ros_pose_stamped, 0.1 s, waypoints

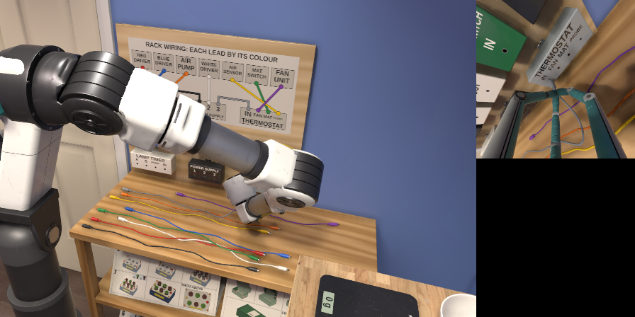R 618 -368 836, 81 6 -59, -59 -4 -81, 0, tips 0 1 198, 4 4 202, -5 4 201. Base. Camera -521 -507 1629, 86 12 -50, 17 -99 4
pose: {position: {x: 0.6177, y: -0.3682, z: 0.8361}, orientation: {x: -0.653, y: 0.606, z: -0.308, w: 0.334}}
gripper: {position: 0.0000}
thumb: {thumb_x: 0.0000, thumb_y: 0.0007, thumb_z: 0.1980}
index: {index_x: 0.0043, index_y: 0.0045, index_z: 0.2015}
middle: {middle_x: -0.0054, middle_y: 0.0037, middle_z: 0.2010}
base: {forward: 0.0000, left: 0.0000, turn_left: 0.000}

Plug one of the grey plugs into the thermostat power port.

pose: {position: {x: 0.6318, y: -0.3706, z: 0.8407}, orientation: {x: -0.652, y: 0.606, z: -0.309, w: 0.334}}
gripper: {position: 0.0629}
thumb: {thumb_x: 0.0000, thumb_y: 0.0291, thumb_z: 0.1834}
index: {index_x: -0.0371, index_y: -0.0218, index_z: 0.1745}
middle: {middle_x: 0.0358, middle_y: -0.0206, middle_z: 0.1750}
base: {forward: 0.0000, left: 0.0005, turn_left: 0.000}
